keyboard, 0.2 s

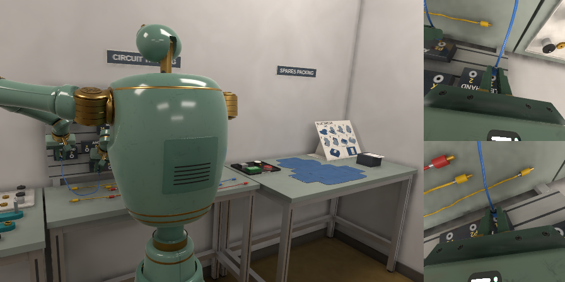R -527 439 1333, -41 83 37, -84 -18 -51, 12. L -661 364 1258, -26 86 43, -87 -1 -50, 12. Base. Camera 523, 1 20 98, 100 -5 0

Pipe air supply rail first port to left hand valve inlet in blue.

R> a3 w7 x12 L> a5 r1 w7 x12
